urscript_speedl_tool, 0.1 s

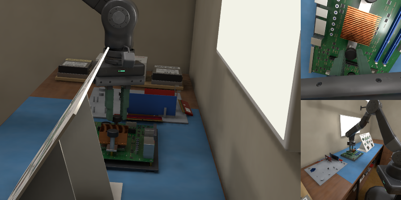R -52 332 1096, 2 100 0, -93 2 -37, 22. Base. Camera 1171, 2 26 97, 100 -7 0

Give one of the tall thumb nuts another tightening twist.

speedl(in_tool([0.000, 0.000, 0.000, -0.01, 0.03, 1.65]), a=5)
rq_move(233)
set_base([0.000, 0.000, 0.00])
